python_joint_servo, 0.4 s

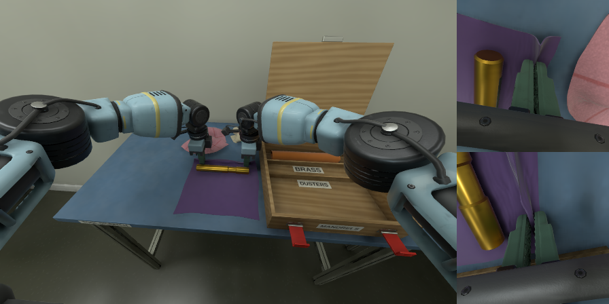R joints 125 -2 -118 47 -66 74 -46, 636 -28 14, 1 -1 -100, 100 0 1, 7. L joints 127 17 -116 63 108 -73 -49, 635 150 14, 0 0 -100, 100 -1 0, 2. Torso joints 381. Base. Head 5 42. Camera 207 7 450, 74 6 -67, 9 -100 0
right.servo_j([2.181, -0.034, -2.061, 0.819, -1.154, 1.293, -0.800])
right.gripper.move(0.007)
left.servo_j([2.209, 0.298, -2.019, 1.094, 1.885, -1.278, -0.860])
left.gripper.move(0.002)
torso.move(0.381)
base.move(0.000, 0.000, 0.000)
head.move(0.086, 0.732)

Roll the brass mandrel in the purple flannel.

right.servo_j([2.227, -0.032, -2.099, 0.866, -1.122, 1.274, -0.775])
right.gripper.move(0.005)
left.servo_j([2.240, 0.320, -2.018, 1.150, 1.875, -1.277, -0.826])
left.gripper.move(0.000)
head.move(0.084, 0.732)
